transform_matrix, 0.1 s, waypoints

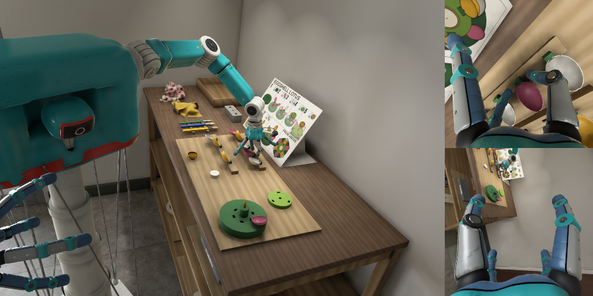R 490 -176 429, -7 97 -24, 92 15 37, 126, tips 0 -73 123, 72 0 123, 0 72 123, -72 0 123. L 163 737 58, 7 13 -99, 89 -45 0, 38, tips 0 26 123, 93 0 111, 0 -25 123, -94 0 111. Base. Camera 863 -262 769, -58 64 -51, 71 70 8
right matrix: -0.394 0.917 -0.065 0.490 0.199 0.154 0.968 -0.176 0.897 0.368 -0.243 0.429; gripper: 0.126; thumb: 0.000 -0.073 0.123; index: 0.072 0.000 0.123; middle: 0.000 0.072 0.123; ring: -0.072 0.000 0.123
left matrix: 0.450 0.891 0.067 0.163 0.881 -0.455 0.133 0.737 0.149 -0.001 -0.989 0.058; gripper: 0.038; thumb: 0.000 0.026 0.123; index: 0.093 0.000 0.111; middle: 0.000 -0.025 0.123; ring: -0.094 0.000 0.111
base: 0.000 0.000 0.000

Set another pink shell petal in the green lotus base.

left matrix: 0.451 0.890 0.065 0.160 0.880 -0.455 0.136 0.739 0.150 -0.004 -0.989 0.044; gripper: 0.020; thumb: 0.000 0.017 0.124; index: 0.097 0.000 0.107; middle: 0.000 -0.016 0.124; ring: -0.096 0.000 0.109
